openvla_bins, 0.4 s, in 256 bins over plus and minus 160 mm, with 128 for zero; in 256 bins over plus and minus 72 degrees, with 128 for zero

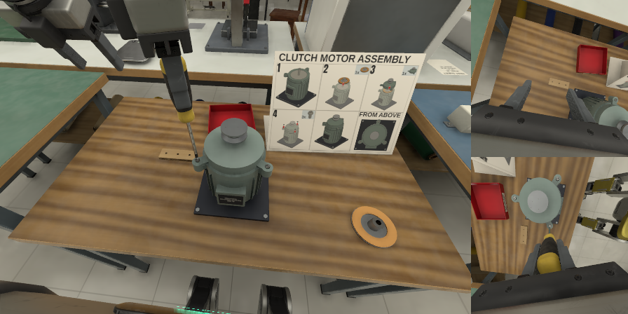R -80 -95 274, 0 63 78, 28 75 -60, 29. L -274 -189 374, 3 26 97, 100 6 -4, 70. Base. Head 6 51. Camera 489, 0 -63 -78

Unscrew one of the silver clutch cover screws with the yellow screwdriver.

128 132 133 127 130 130 1 128 128 128 128 128 128 161 128 128 128 128 128
